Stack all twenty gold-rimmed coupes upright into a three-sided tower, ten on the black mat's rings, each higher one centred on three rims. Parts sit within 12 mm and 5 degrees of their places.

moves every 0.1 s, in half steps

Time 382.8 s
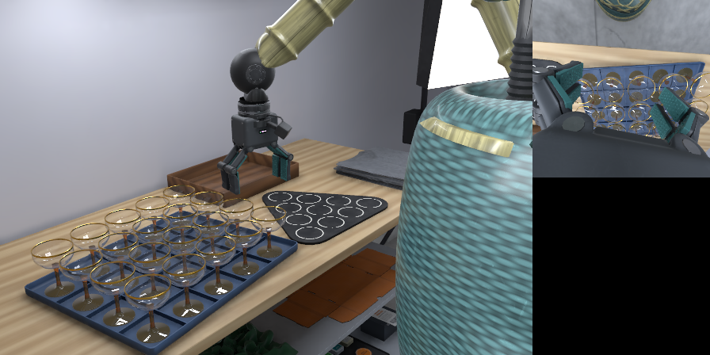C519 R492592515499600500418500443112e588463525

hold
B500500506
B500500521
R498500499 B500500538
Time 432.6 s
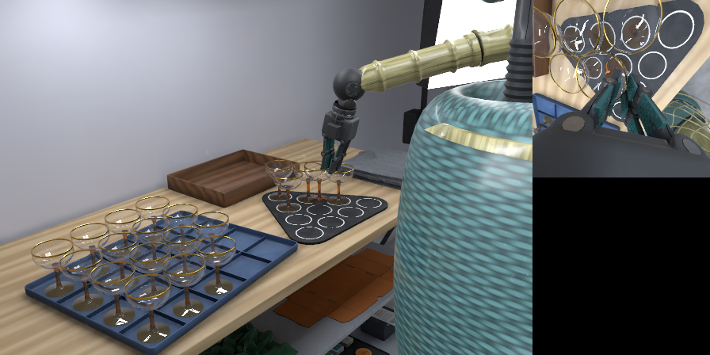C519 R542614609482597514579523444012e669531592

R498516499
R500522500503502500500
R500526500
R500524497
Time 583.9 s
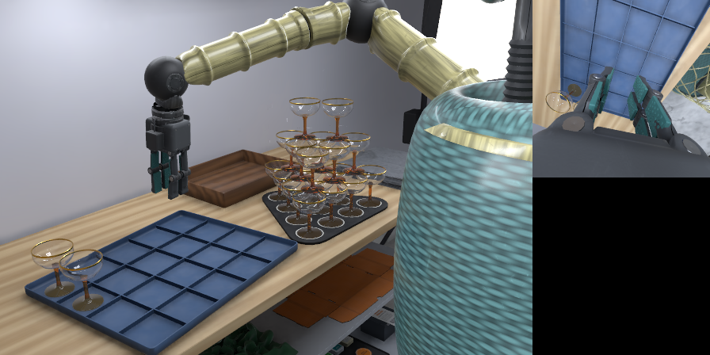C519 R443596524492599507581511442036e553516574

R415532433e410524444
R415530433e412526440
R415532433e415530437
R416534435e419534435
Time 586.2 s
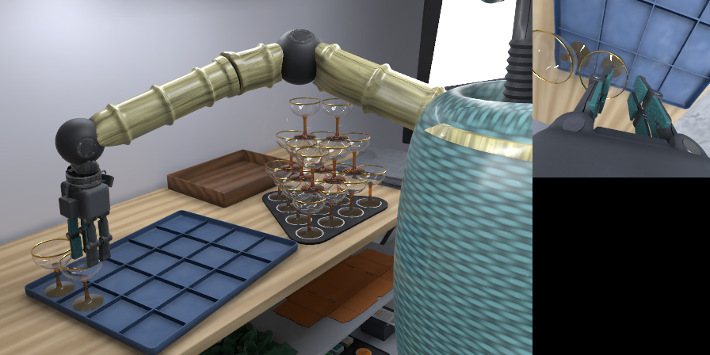C519 R408619497492599506581510442036e517534547

R500536500e493522503
R500524500
hold
R501502498
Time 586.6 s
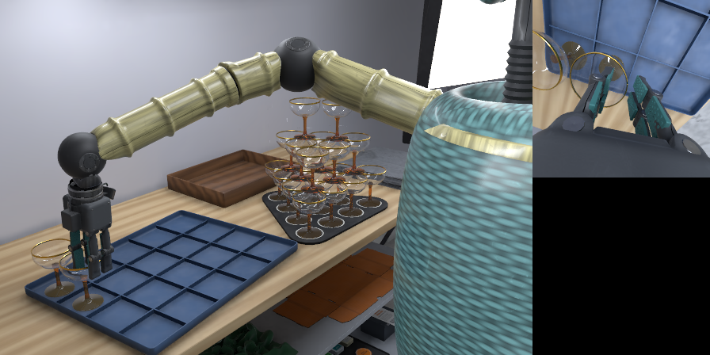C519 R408625497492599506581510442036e516537547

R500500500500500500464
R500500500
hold
hold
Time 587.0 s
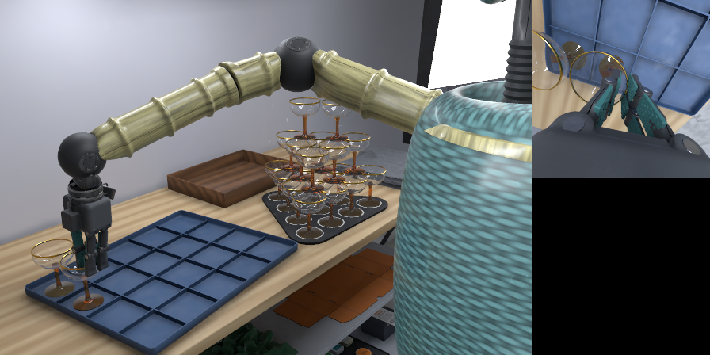C519 R408625497492599506581510442012e516537547

hold
hold
R500482500
R500462500
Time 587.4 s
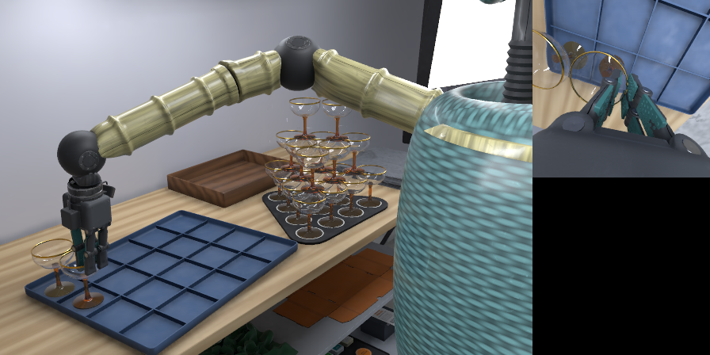C519 R408623497492599506581510442012e516536547

R502432501e512470501
R508414503e519460504
R527410521e535450520
R548418536e552448537
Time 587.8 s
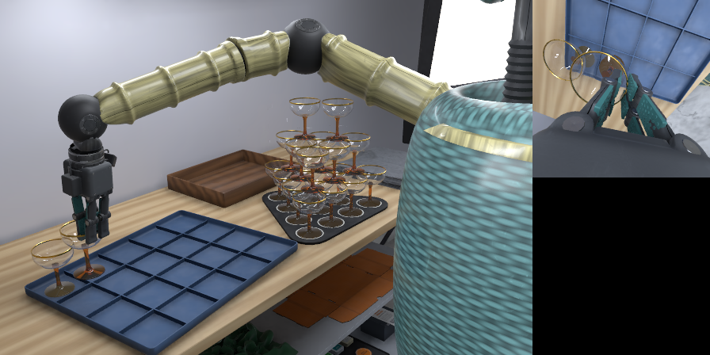C519 R411606500491599506581511442012e521528549

R568436553e567454555
R579454561e576464566
R584464565e580468567
R586470566e584470565
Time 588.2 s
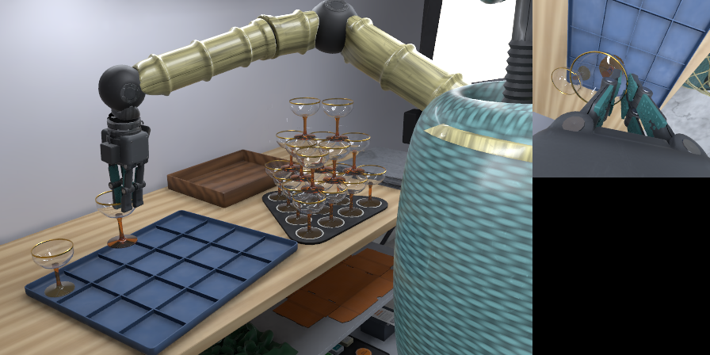C519 R428596513491599506581511442012e537519562

R584470565e585474560
R585468563e587476557
R584468565e591480555
R586468566502500501500e593482552
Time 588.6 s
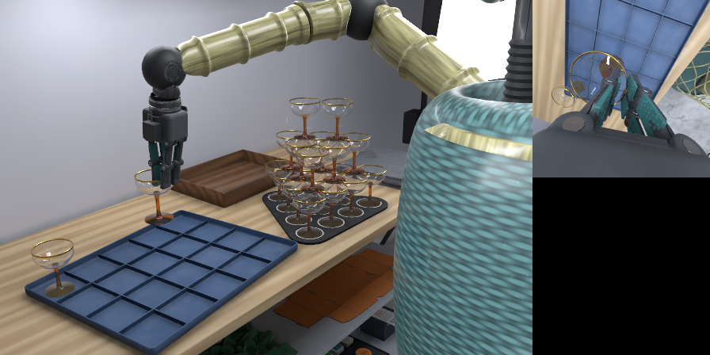C519 R446589527491599506581511442012e555514575

R586468566e596486548
R586468566e596488544
R587470564e597492539
R585468563e598494535
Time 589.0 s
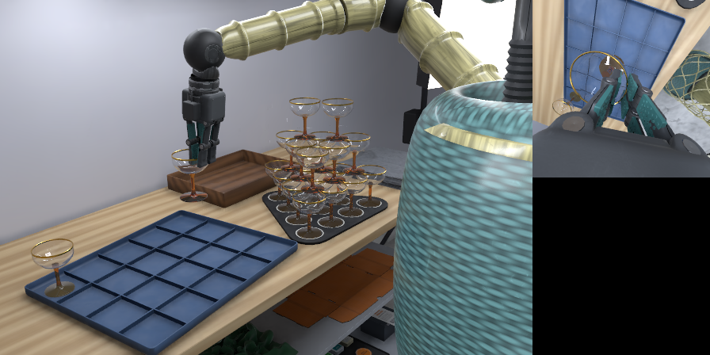C519 R464583540490599507581512442012e577511584

R584468565e599498533
R584468565e598502531
R586470566e601504527
R586470566e601508523
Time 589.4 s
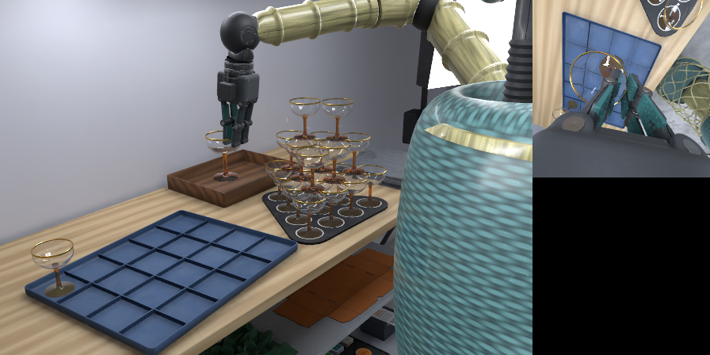C519 R483576554490599507581512442012e598511591

R586468566e602510519
R584468565e599514516
R584468565503500500500e598516513
R584468565e597516508
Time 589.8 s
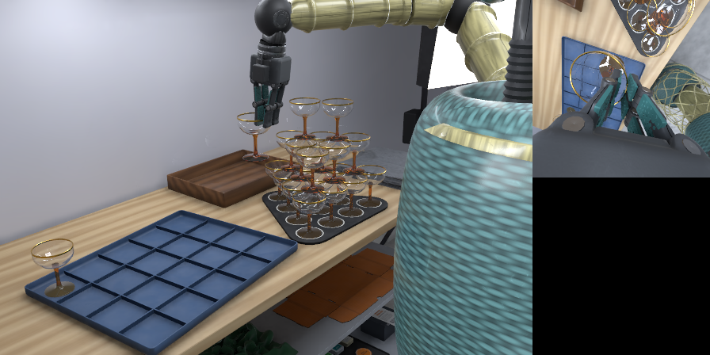C519 R501569568489599508581513443012e620514595

R585470563e597520505
R584468565e594524503
R584470565e592528502
R584470565e587528498
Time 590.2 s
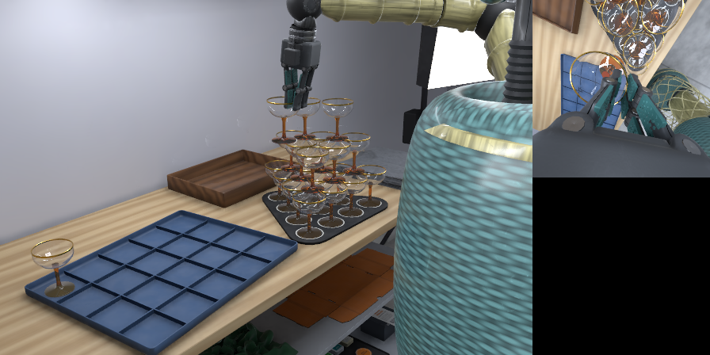C519 R519562582489599508581513443012e640520596

R584472565e584530496
R581478562e577534496
R569494554
R555514544
